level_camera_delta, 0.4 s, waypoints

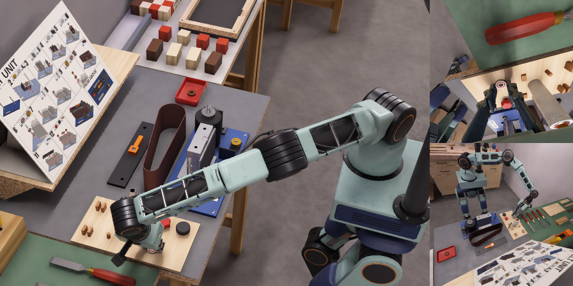R -113 1376 1006, 13 91 41, -95 0 30, 27. Base. Camera 1400, 2 71 71, 100 -3 0

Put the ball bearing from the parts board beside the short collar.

R546391592500500500489 B500500500
